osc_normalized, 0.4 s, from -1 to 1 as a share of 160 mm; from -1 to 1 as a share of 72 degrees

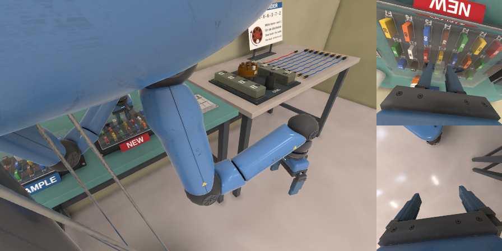R 211 -555 47, 0 0 -100, 97 24 0, 94. L 564 89 102, 32 22 -92, -56 83 0, 33. Base. Camera -218 -259 614, 80 4 -60, 0 -100 -6

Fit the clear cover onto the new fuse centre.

[0.000, 0.000, 0.000, 0.000, 0.000, 0.000, -1.00, 0.004, -0.004, 0.093, 0.000, 0.000, 0.000, -0.50, 0.000, 0.000, 0.000]
